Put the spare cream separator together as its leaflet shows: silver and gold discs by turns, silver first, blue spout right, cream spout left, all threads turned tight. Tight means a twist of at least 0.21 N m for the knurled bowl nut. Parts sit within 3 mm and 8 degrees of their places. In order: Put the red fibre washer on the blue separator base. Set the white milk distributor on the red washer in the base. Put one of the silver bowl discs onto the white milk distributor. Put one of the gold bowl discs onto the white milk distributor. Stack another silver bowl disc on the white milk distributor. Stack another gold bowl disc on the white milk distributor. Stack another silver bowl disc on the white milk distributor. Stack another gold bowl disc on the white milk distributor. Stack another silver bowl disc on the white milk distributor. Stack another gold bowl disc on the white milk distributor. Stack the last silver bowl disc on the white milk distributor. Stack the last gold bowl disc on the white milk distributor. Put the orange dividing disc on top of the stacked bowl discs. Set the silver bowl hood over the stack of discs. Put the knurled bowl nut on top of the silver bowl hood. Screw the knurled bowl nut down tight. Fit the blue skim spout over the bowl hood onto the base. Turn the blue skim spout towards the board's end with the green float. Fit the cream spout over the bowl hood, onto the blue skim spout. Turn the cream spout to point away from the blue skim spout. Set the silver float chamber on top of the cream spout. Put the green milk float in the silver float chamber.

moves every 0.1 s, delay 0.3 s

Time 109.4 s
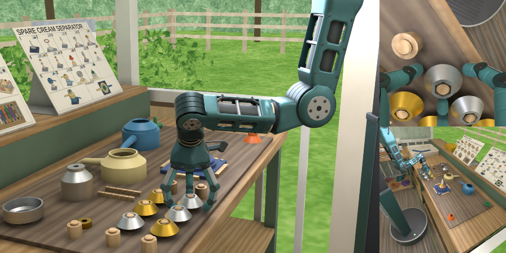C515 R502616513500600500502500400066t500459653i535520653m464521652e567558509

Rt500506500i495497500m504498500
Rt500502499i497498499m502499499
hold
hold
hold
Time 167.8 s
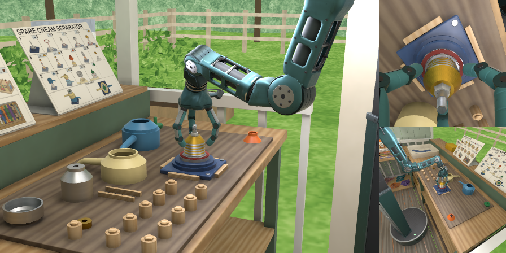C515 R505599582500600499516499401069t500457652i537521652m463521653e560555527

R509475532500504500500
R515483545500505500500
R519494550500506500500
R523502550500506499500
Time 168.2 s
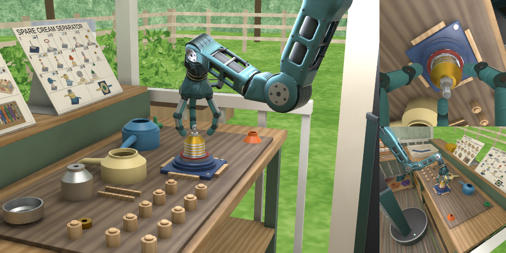C515 R506590586499600499514500401069t500457652i537521652m463521653e558554529

R526505549500506499500
R528508547501506500500
R530510545501506500500
R532511543501506500500
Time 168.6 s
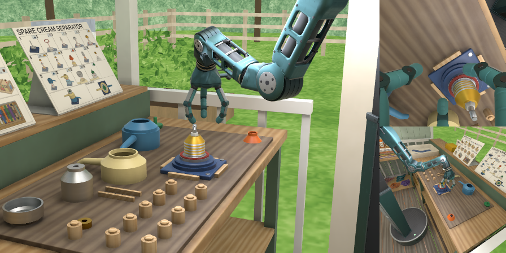C515 R514589608500600499505499400069t500457652i537521652m463521653e555550540

R534511542501505500500
R537512540501505500500
R539513538501505500500
R540514535501505500500
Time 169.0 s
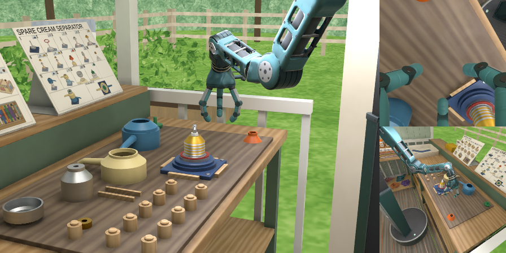C515 R527593627500600499496499400069t500457652i537521652m463521653e557545552

R541514533501505500500
R538512529501505500500
R532510522501504500500
R521506514
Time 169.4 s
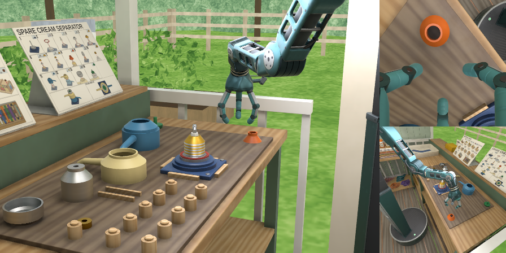C515 R544599644500600499489499401069t500457652i537521652m463521653e562539563

R509503505501501499500
hold
hold
R499499500
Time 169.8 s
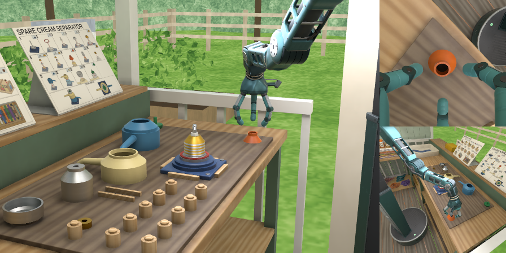C515 R556603653499600499484499401069t500457652i537521652m463521653e567533572

R499505500t500505500i496498500m504497500
R499515501
R499520500t500505500i496498500m505497500
R500518500t500505500i496498500m505497500
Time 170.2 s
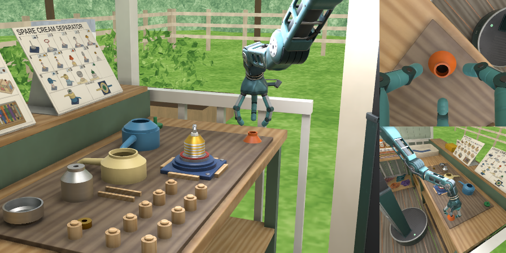C515 R555603653500600500484500401069t500457652i537521652m463521653e567533572

R500515500t500505500i496498500m505497500
R500511500i496498500m503498500
R500508500m503499499
Rm501500500
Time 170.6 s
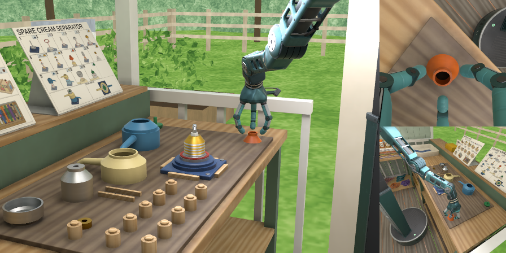C515 R555611653500600500484500401057t500464652i533519652m469518653e566530575

hold
hold
R500500499
hold
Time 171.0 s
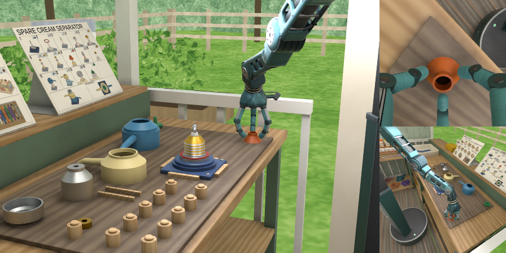C515 R555613653500600500484500401050t500467652i529517652m471517652e565526578

hold
Rt500505500i496498500m504497500
hold
Rt500505500i496498500m505497500
Rt500505500i496498500m505497500
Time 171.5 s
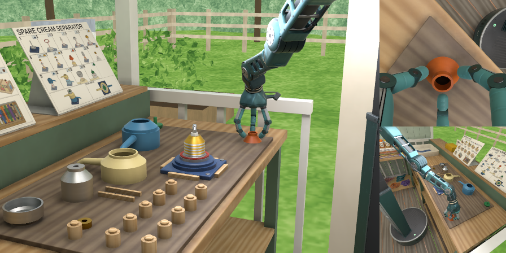C515 R555613653500600500484500401050t500467652i529517652m471517653e565526578

Rt500505500i496498500m505497500
Rt500505500i496498500m505497500
Rt500505500i496498500m505497500
Rt500505500i496498500m505497500
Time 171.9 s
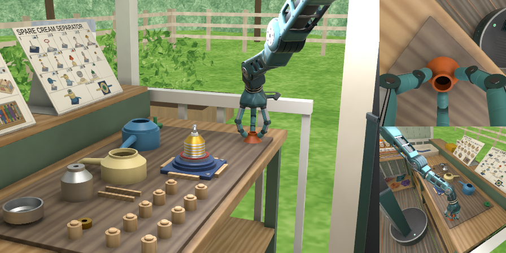C515 R555613653500600500484500401038t500473652i525514652m477513653e565526578

Rt500505500i496498500m505497500
Rt500502499i497499499m503498498
Rt500505497i493496497m507496496
Rt500508496i489494495m511494494
R500494500t500509496i489494495m512493494
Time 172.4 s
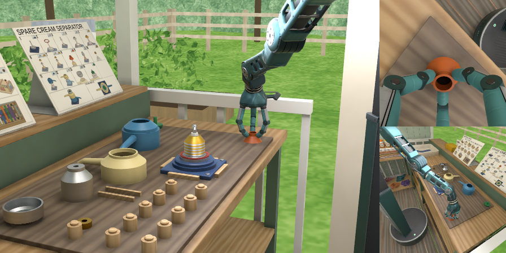C515 R555613653500600500484500401028t500478653i521512653m481511653e565526578

R500482500
R496474494500499500500m511494495
R488473483500497500500
R481476473500495500500
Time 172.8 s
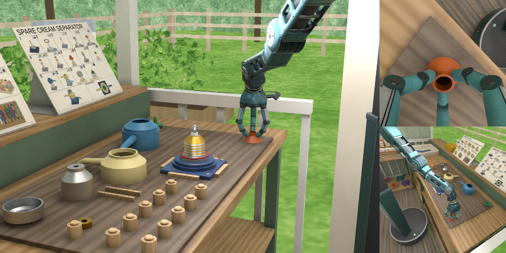C515 R555612653500600500484500401027t500479652i520512652m482510652e565527577

R475478467499493500500
R473479464499492500500
R471480462499492500500
R471480461499492500500
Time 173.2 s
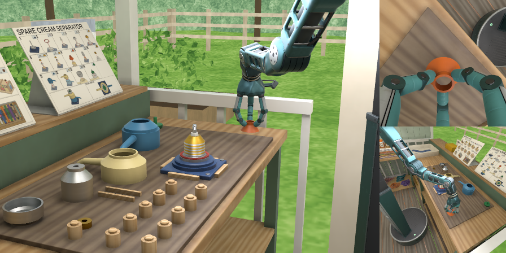C515 R551601647500600501488501401027t500479652i520512652m482510652e566539565

R471481461499491500500
R471482461499490500500
R470483461499489500500
R470484461500489500500
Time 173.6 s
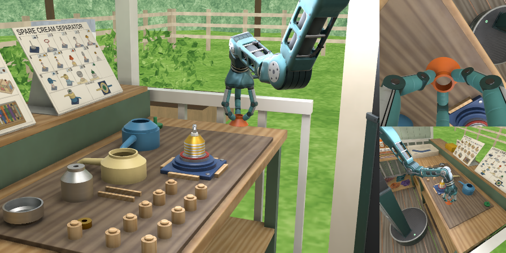C515 R539592630500600500500500400027t500479652i520512652m482510652e564547552

R470484460499489500500
R470485460499489500500
R470486461499488500500
R470486461499487500500
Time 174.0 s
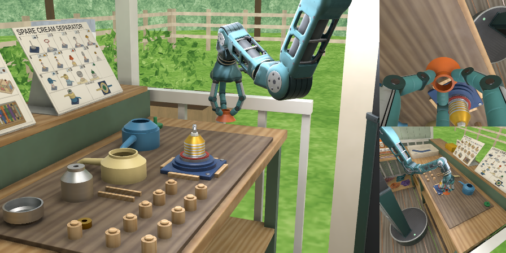C515 R527585613500600501515501401027t500479652i520512652m482510652e561551543

R470488461499487501500
R472492463499488501500
R478499470500490500500
R485503479500493500500
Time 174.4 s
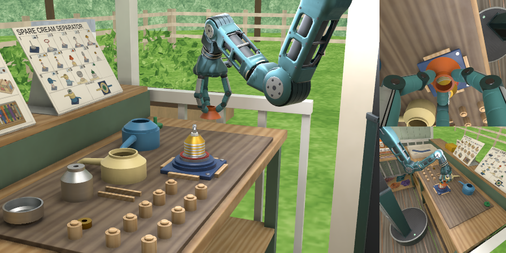C515 R516579598501600500530500405027t500479652i520512652m482510652e559553536

R492503490
R498501498499499500500
hold
hold
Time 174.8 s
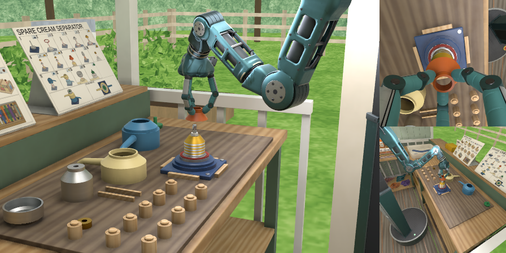C515 R505577582500600501547500412027t500479652i520512652m482510652e557553531

R499513500
R498526500
R499530500500500499500
R500526500
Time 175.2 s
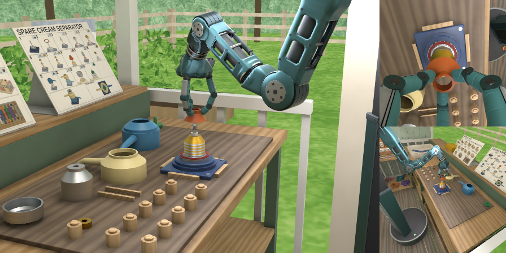C515 R505577582501600500547500412027t500479652i520512652m482510652e557553531

R500520500
R500513500
R500507500
hold
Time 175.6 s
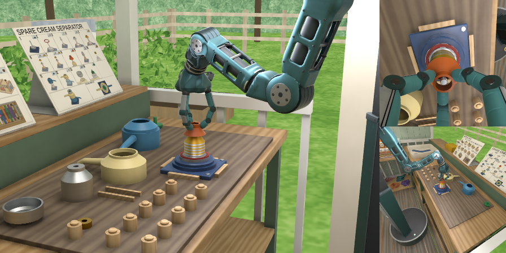C515 R504589582502600499547499412027t500479652i520512652m482510652e560555528

hold
hold
Rt500504499i495497498m505497498
Rt500499500i499500500m501500500
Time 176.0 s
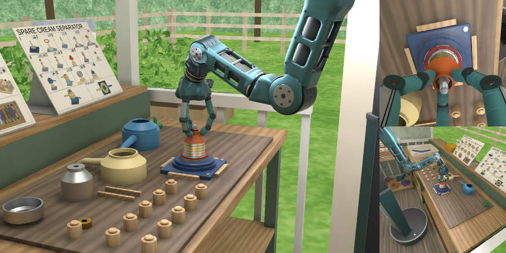C515 R504592582502600500547499412027t500479652i520512652m482510652e561555527

Ri501500500m499500500
Rt500498500i501501500m499501500
Rt500498500i502501500m498501500
Rt500497500i502501500m498501500
Rt500492500i507504500m492505500
